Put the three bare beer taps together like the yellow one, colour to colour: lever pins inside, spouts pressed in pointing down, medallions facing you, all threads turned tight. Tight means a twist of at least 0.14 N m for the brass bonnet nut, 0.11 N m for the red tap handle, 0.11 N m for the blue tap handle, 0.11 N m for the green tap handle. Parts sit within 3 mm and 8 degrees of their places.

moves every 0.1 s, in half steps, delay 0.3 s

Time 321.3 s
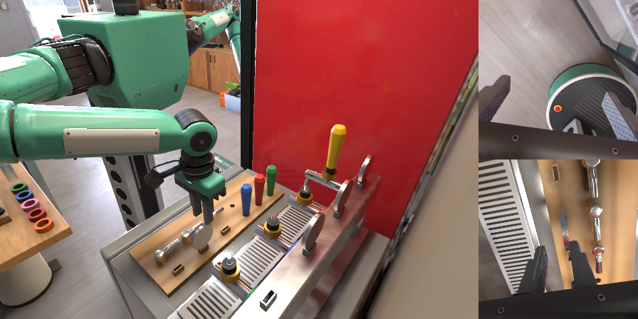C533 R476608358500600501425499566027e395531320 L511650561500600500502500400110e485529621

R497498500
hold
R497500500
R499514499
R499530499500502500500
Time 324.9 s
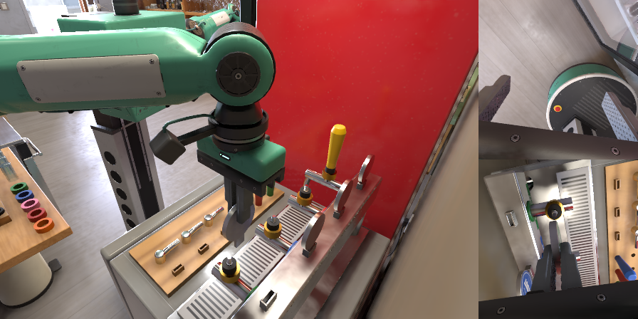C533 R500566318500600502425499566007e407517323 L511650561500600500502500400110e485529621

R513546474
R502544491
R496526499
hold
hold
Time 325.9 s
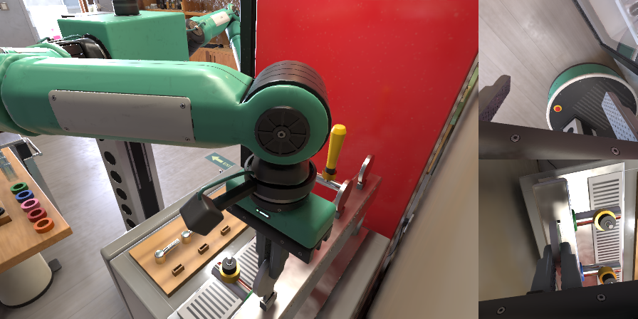C533 R509573302500600501425499567007e418521325 L511650561500600500502500400110e485529622

R499512501
R497518500
R497522500
R497520500
R497512500
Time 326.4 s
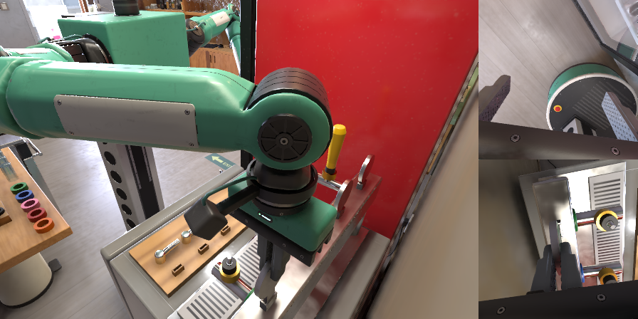C533 R509575303500600501425499566007e419522325 L511650561500600500502500400110e485529622

hold
hold
R499502501500500500510
R499502501500500500505
hold
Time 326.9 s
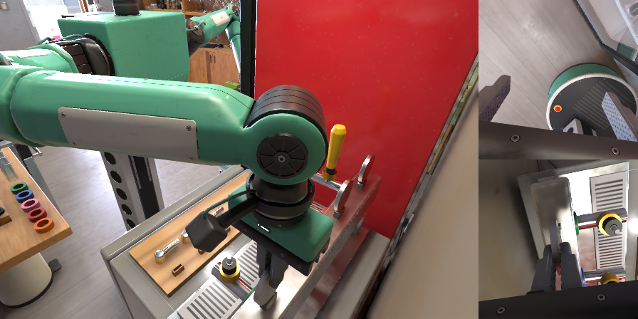C533 R509579303500600501425499566007e418523325 L511650561500600500502500400110e485529621

hold
hold
hold
hold
hold
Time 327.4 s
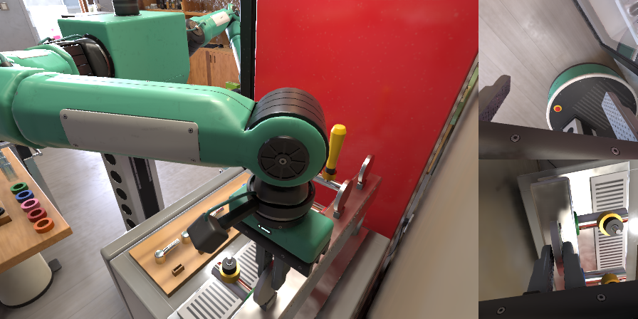C533 R509579303500600501425499566012e418524325 L511650561500600500502500400110e485529622

hold
R497480500
R497460500
R497450500501500499500
R494450503504500498504
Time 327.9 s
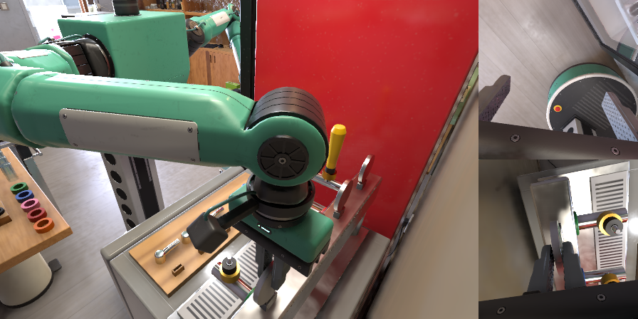C533 R509579303500600501425499566012e418524325 L511650561500600500502500400110e485529622

R485460513506500497500e484482499
R471476525507500493506
R449504540512500490500
R433526552514500488505
R426544560515500487500
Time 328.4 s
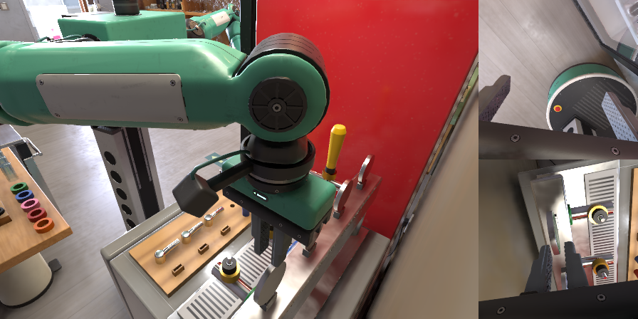C533 R508567305502600504425499566021e417519325 L511650561500600500502500400110e485529621

R426552563518500486506
R428558561519500485500
R429558560519500485505
R429560560518500486500e407530504
R429562560518500486500
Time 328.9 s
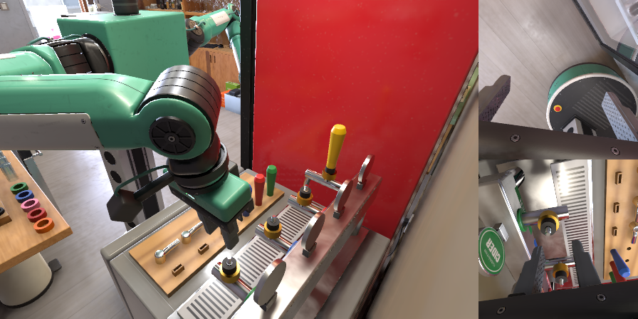C533 R490577319514598517425500566032e392526320 L511650561500600500502500400110e485529621

R432562560518500486500
R433564555518500486500
R433566555518500486500
R436568555516500485500
R437570554516500485500
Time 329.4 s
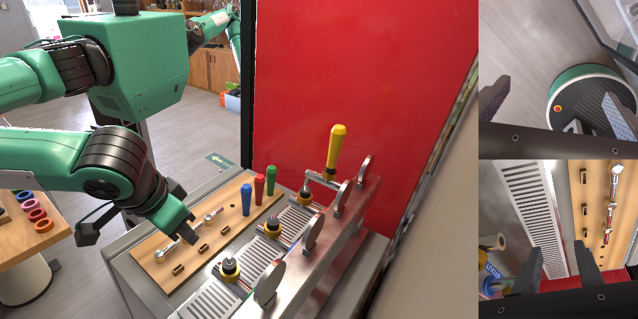C533 R472594335527591532425499566037e366536321 L511650561500600500502500400110e485529622

R440572551516500485500
R445576545518500486500
R455578537516500488500
R471570522511500491500
R486554509505500494500
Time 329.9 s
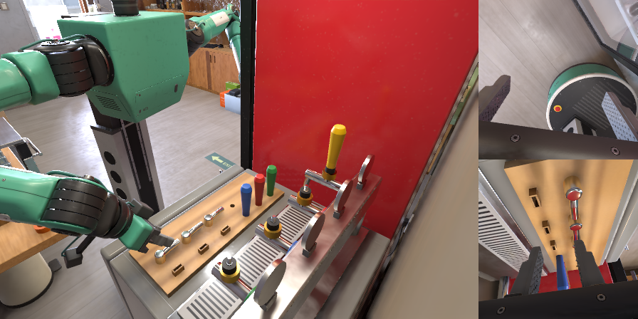C533 R456613349539580545425500566037e347541328 L511650561500600500502500400110e485529622

R497528503503500497500
hold
hold
hold
hold
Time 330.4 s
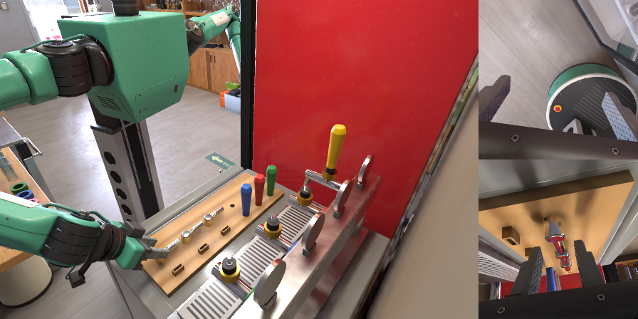C533 R451627353544574551425499566037e345542329 L511650561500600500502500400110e485529621

hold
R500498503
hold
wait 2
R500512500
R500526500
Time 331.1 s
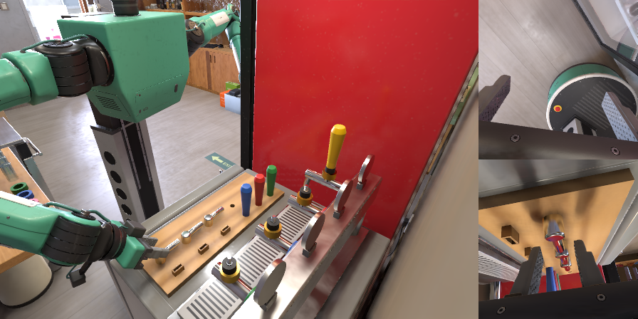C533 R451627354544574551425499566037e345542329 L511650561500600500502500400110e485529622

R500532500
R497530500
R499518501
hold
hold
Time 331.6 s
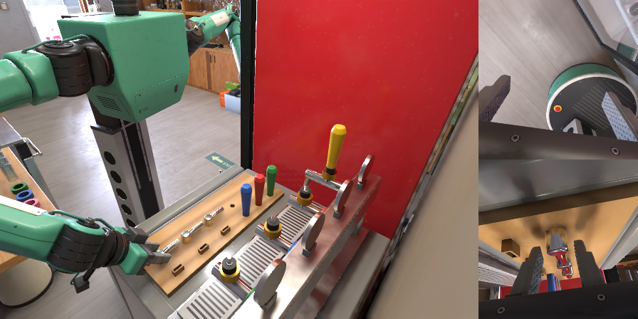C533 R451633353544574551425499566037e348543327 L511650561500600500502500400110e485529622

R497498500500500500462
hold
hold
hold
hold
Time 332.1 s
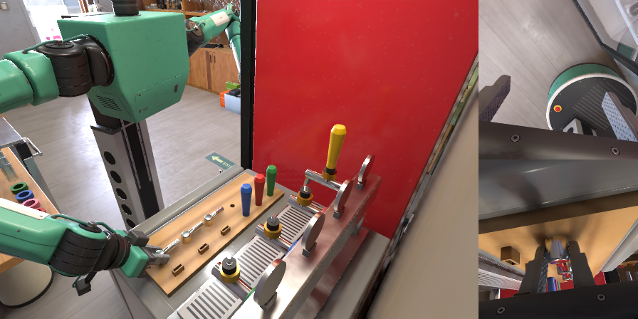C533 R451634353544574551425499566023e349543327 L511650561500600500502500400110e485529621

hold
R499482501
R500466503497500497500
R501462501487494491500
R504468498478488485500
R507470495474486484500
R510472493471486484500
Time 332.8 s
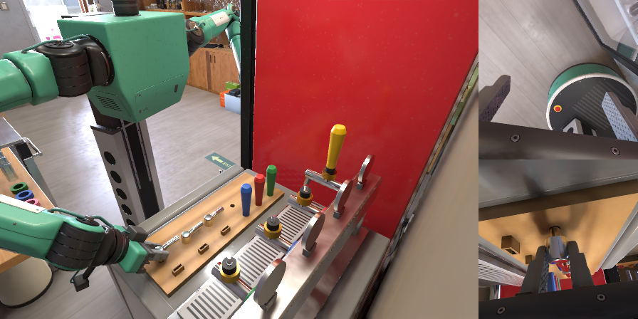C533 R452630354545574550425502566023e347543328 L511650561500600500502500400110e485529622

R511474491470484486500
R514474491471484487500
R515474489471484487500
R515476489470484489500
R515476489468484490500
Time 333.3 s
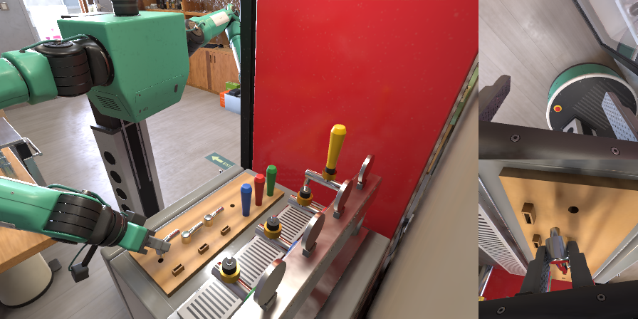C533 R454623352550579536419528551023e342541330 L511650561500600500502500400110e485529622

R515478487470484491500
R515478487470482491500
R516478488469482493500
R518480486469484493500
R518478486470484494500
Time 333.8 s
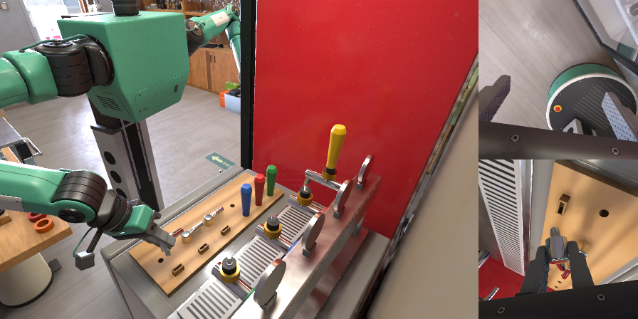C533 R459617348553582520416547527023e342541330 L511650561500600500502500400110e485529621

R516480485469482496500
R518480484467482497500
R518480484467484497500
R519480485469484499500
R519482485469482501500
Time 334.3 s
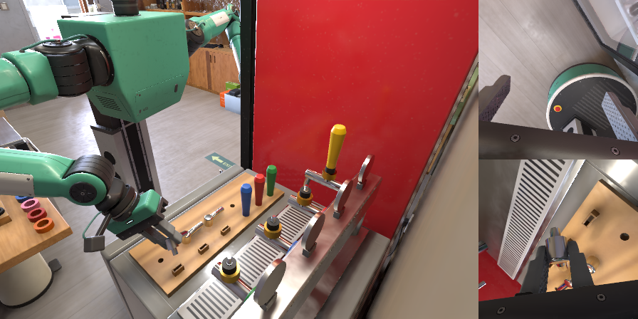C533 R464612344555583504417555497023e344541329 L511650561500600500502500400110e485529621

R518482484469482501500
R518482484467484500500e522494488
R518484484468484503500e525494488
R519484482469484504500e528496487
R520486481469484504500e528498487
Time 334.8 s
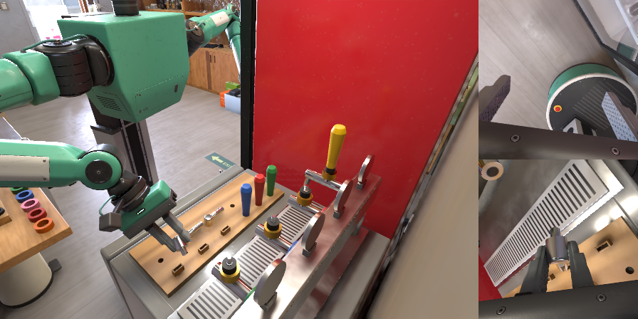C533 R469607339556582488419550468023e349541327 L511650561500600500502500400110e485529622

R519486479468484506500e529498489
R518488481466484507500e535498489
R519490479468484508500e534496490
R520490481468486508500e536498490
R519494479469486510500e536498490
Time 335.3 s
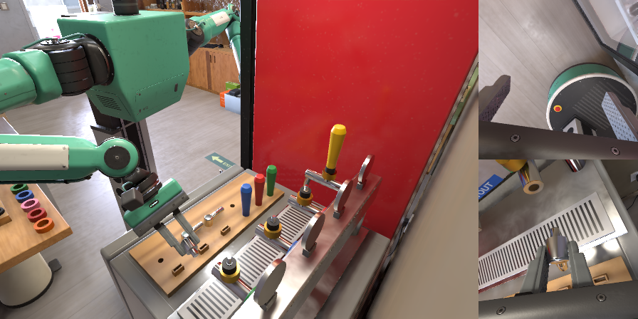C533 R475604334555579472424533443023e356540324 L511650561500600500502500400110e485529621

R519496479471486511500e535498491
R519496479475488510500e532496492
R518496481480492507500
R511498488
R501498496497498500500
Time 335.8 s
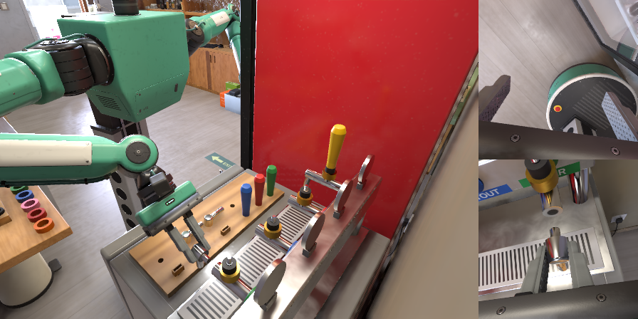C533 R480602328552574458432507427023e365539322 L511650561500600500502500400110e485529621

R497498500
hold
hold
hold
R499498499
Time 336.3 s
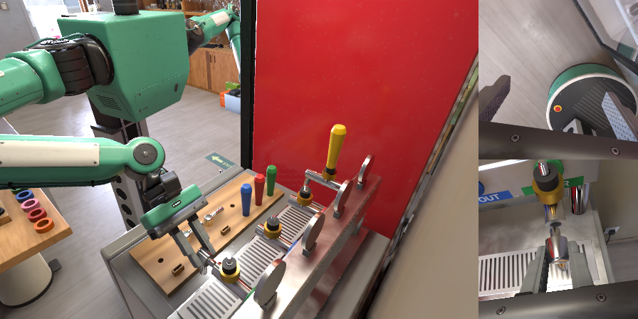C533 R483602326552572455434501425023e369539321 L511650561500600500502500400110e485529621

R500498494
R504498490
R511498488
R514500488
R514498488
R505498494
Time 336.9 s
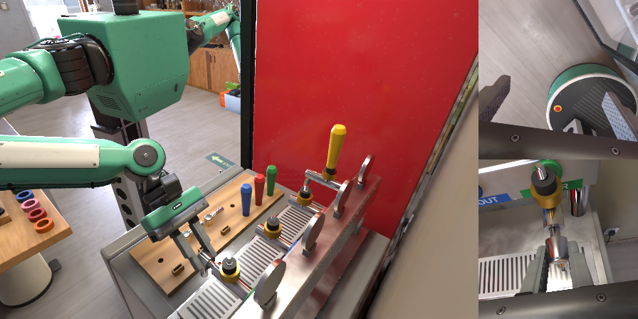C533 R484602324552572455434501425023e369539321 L511650561500600500502500400110e485529621

hold
hold
R505498494
R511498488
R515498484
R520498481
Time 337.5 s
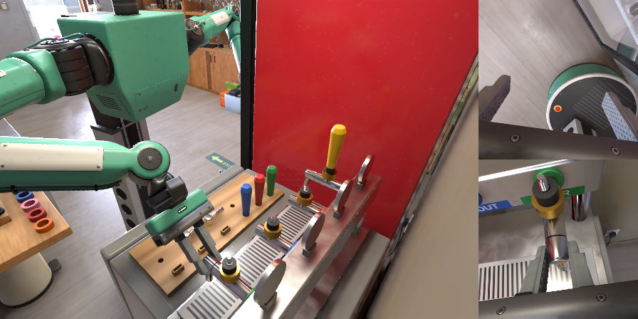C533 R486602322552572455434501425023e371539320 L511650561500600500502500400110e485529621

R518498481497502497500
hold
R511498488
R504498493497500497500
R499498499
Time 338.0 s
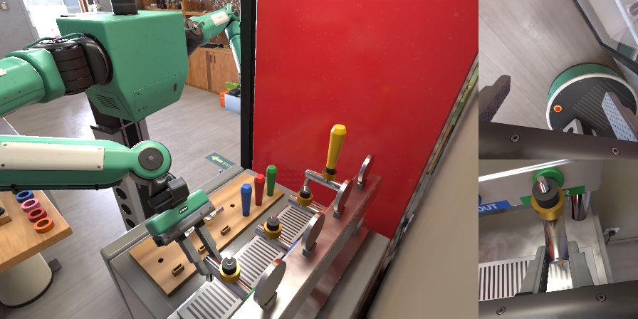C533 R486602322551573455433501425023e372539320 L510650562500600500502500400110e485529621

R496498502
R496498504
hold
hold
R496498504500500500515
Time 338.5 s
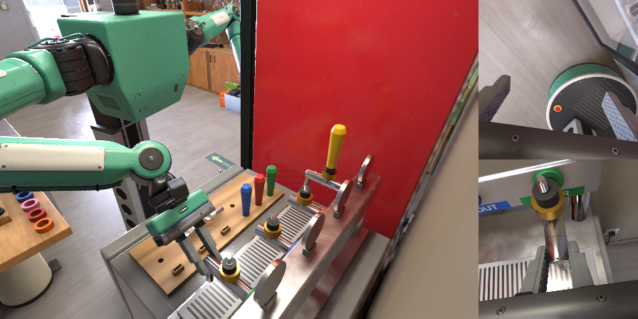C533 R486602322552573455433501425023e372539320 L511650561500600500502500400110e485529621

hold
R496498502
R497498500499500499500
R493492505
R484480512
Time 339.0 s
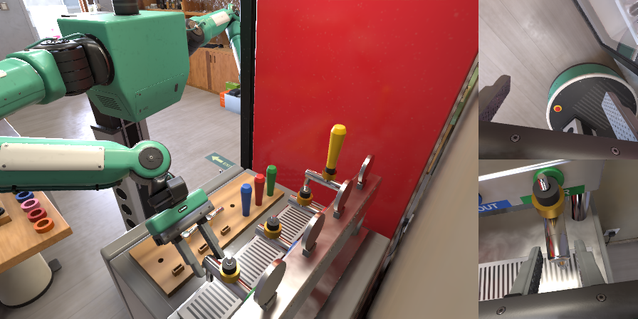C533 R486602323552572454433501425038e371539320 L511650561500600500502500400110e485529621

R477472519504502498500
R477472522514506494500
R480480525524510492500
R483488528529512489500
R483498528532514489500
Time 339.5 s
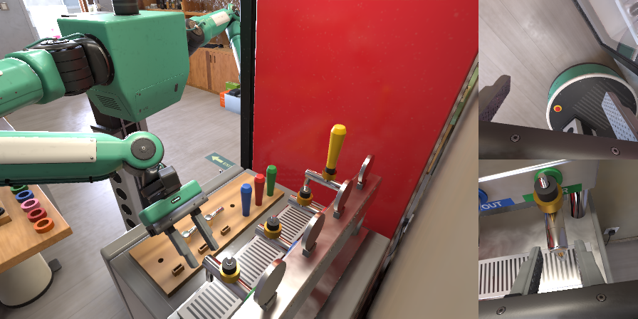C533 R482598326552573455433503426038e368539321 L511650561500600500502500400110e485529621

R483504530532516492500
R484508532532516492500
R484512532532516492500
R486514530534516493500
R486514530532516494500
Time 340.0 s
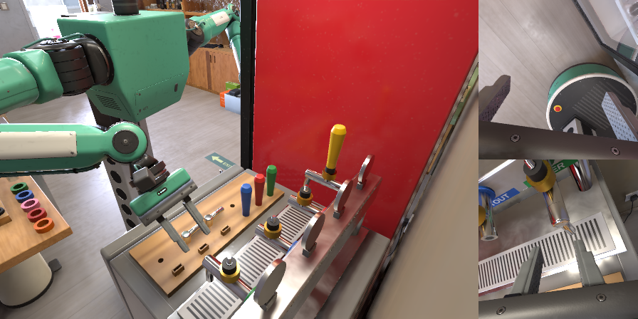C533 R478597333554578469425529440038e361539323 L511650561500600500502500400110e485529621

R486514530532518494500
R486514530534518496500
R486514530532516497500
R487516529531516499500
R489518530533516500500
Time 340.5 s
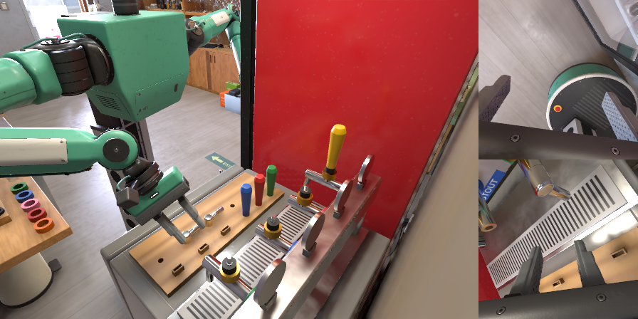C533 R475601341556582485420548465038e356540324 L511650561500600500502500400110e485529621

R487518529534518501500
R487518529534518501500
R487516529533518503500
R487518529531518504500
R487518529531518504500
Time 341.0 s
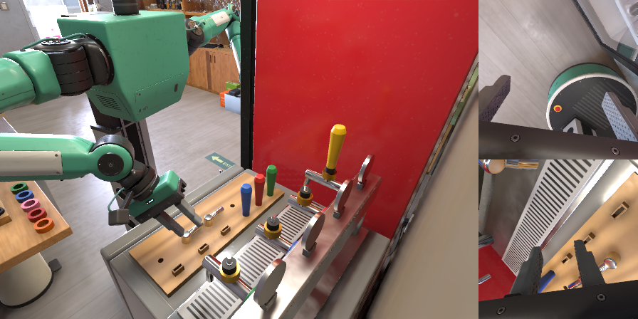C533 R472606349555584502417555495038e354541325 L511650561500600500502500400110e485529621

R488518527533516506500
R487518526531516507500
R487520526531518507500
R488520527533518508500
R487520526532516510500
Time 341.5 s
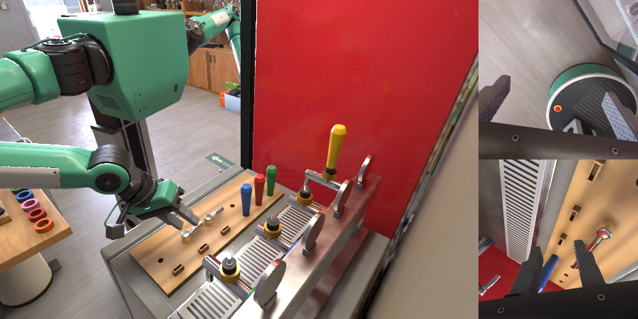C533 R469611357553583519416548525038e352541325 L511650561500600500502500400110e485529621

R488522525530516511500
R490522523529516513500
R490522523530516514500
R491524522530516514500e517500494
R492526517530516514500e521502492
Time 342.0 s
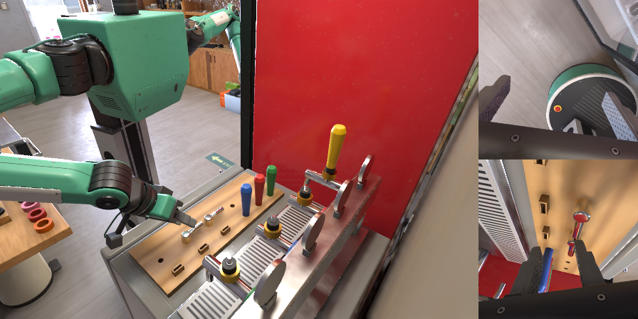C533 R466617364550580535418529550038e353542325 L511650561500600500502500400110e485529621

R492528512526512513500e520504493
R495528506517508511500
R497522503510506507500
hold
R497502500
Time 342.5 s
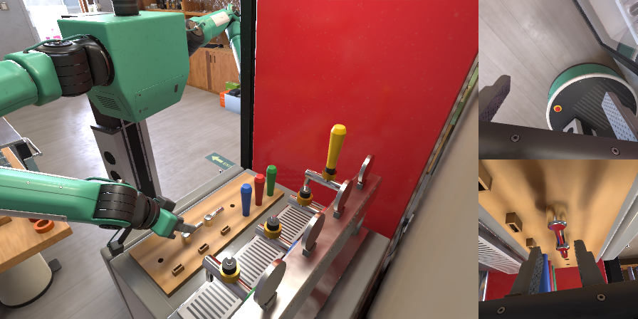C533 R465624368545575549424503565038e357543324 L511650561500600500502500400110e485529621

R497498500500500500500
hold
hold
R499514501
R499528501
R497534500
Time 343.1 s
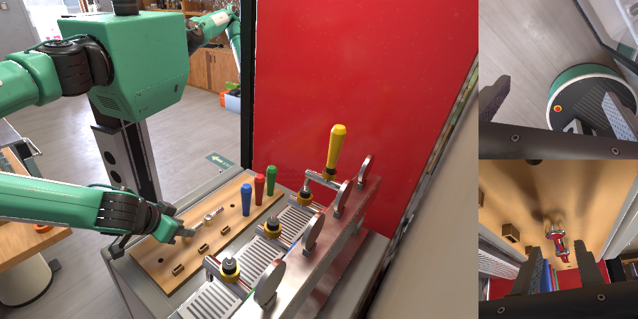C533 R464627368544574551425499567038e359544323 L511650561500600500502500400110e485529621

R497532500500498500500
R497518500
hold
hold
R499498501500500500462
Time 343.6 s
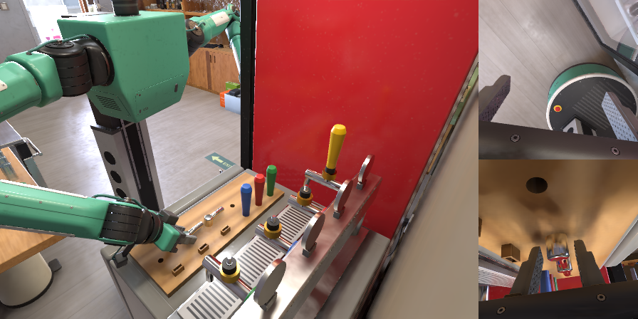C533 R465634368544574551425499566038e362546323 L511650561500600500502500400110e485529621

hold
hold
hold
hold
hold
R499482501
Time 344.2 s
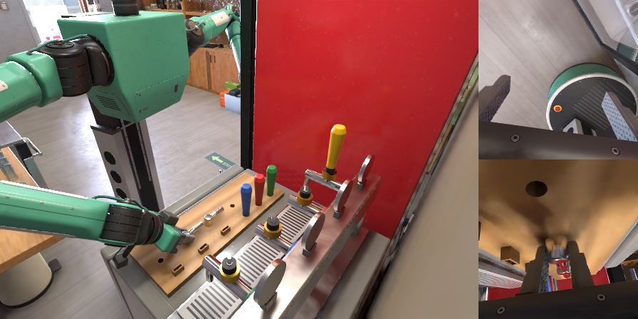C533 R464634368544574551425499566023e362546322 L511650561500600500502500400110e485529621

R501466501497500497500
R503462500487494491500
R504468498478488485500
R508470497472486486500
R514472497471484484500
R515474495471484484500
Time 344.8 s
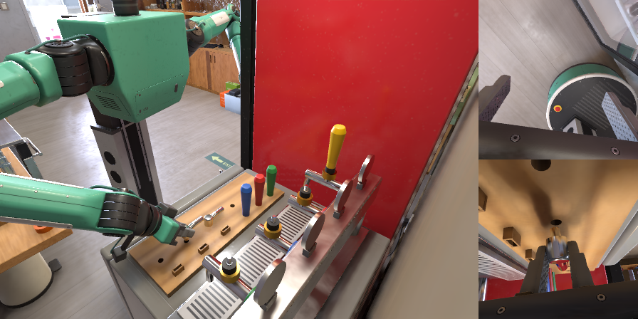C533 R465628368546575547423507564023e360545323 L511650561500600500502500400110e485529621

R515476495471484487500
R518474495470484489500
R520476493470484489500
R520478493470484489500
R522478493468484490500
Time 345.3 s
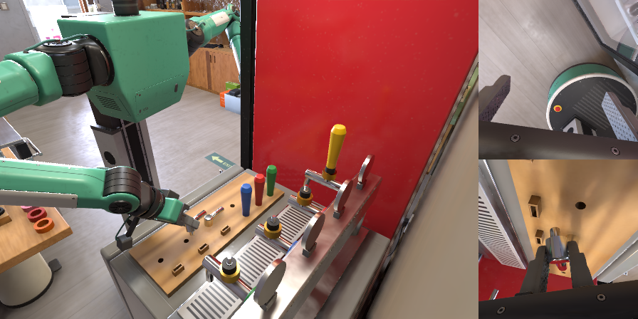C533 R469622367550580533417533546023e359543323 L511650561500600500502500400110e485529621

R522478493470484491500
R521478492470484491500e525490493
R521480492470482494500
R521480492469482496500
R521480492469484496500
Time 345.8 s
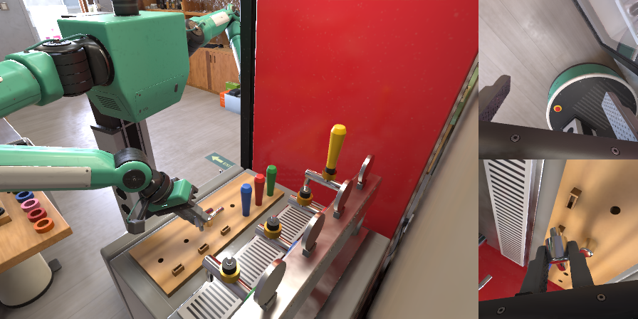C533 R475616365554583517416550521023e363542322 L511650561500600500502500400110e485529621

R522480491469484496500
R522480491467482497500
R522482491469482499500
R522482491467484500500
R524482489467484500500
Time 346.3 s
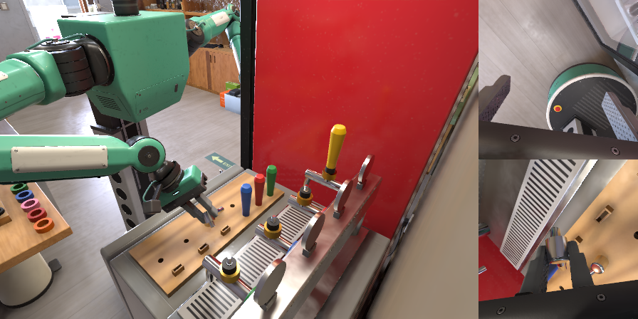C533 R482611362555583501417555491023e371540320 L511650561500600500502500400110e485529621

R524482489469484501500
R522484488469484504500
R523484486469484504500
R523486486468484506500
R522486485468484506500e545480501
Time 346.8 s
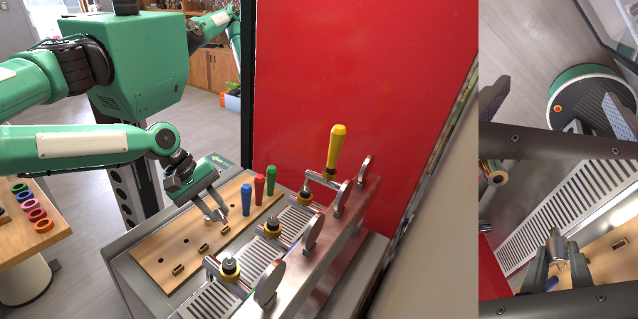C533 R488607359556582485420547463023e380539319 L511650561500600500502500400110e485529621

R523488483468484506500e543482501
R522490482469484507500e543484504
R520492481468486508500e543490504
R522490479468486508500
R520494478469486510500
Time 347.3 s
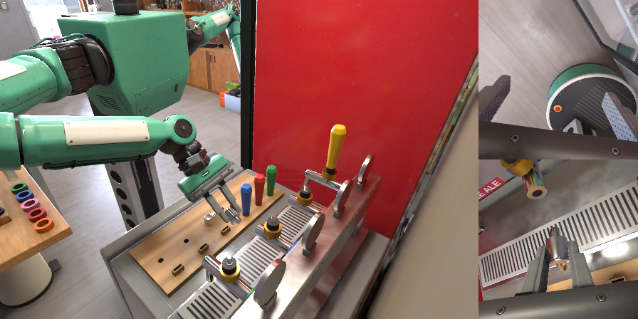C533 R495604355555578469426528439023e392535319 L511650561500600500502500400110e485529621

R520496478475488510500
R519496479482492508500
R509498487490496505500
hold
hold
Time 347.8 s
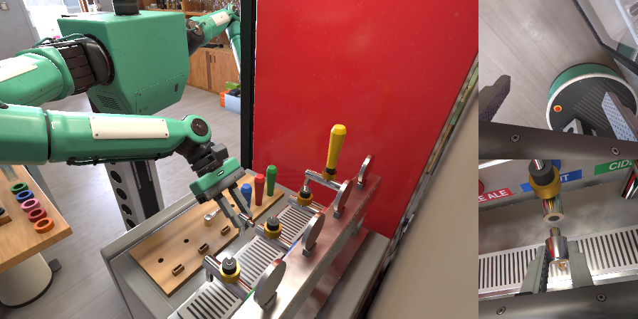C533 R502602349552573456433504426023e402532320 L511650561500600500502500400110e485529621

R497498500
hold
hold
R497500500
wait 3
R504498493499500499500
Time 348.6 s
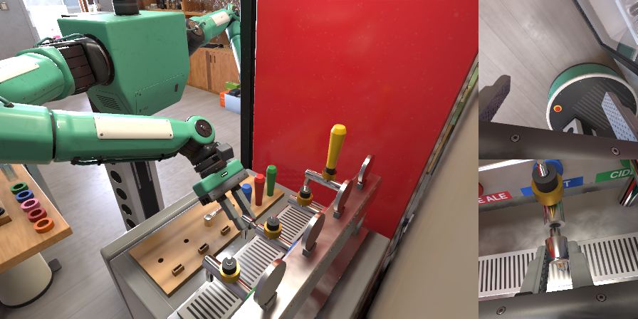C533 R502602348552572455434501425023e403532320 L511650561500600500502500400110e485529621

R509498487
R512500484
R512500487
R505500491
hold
hold
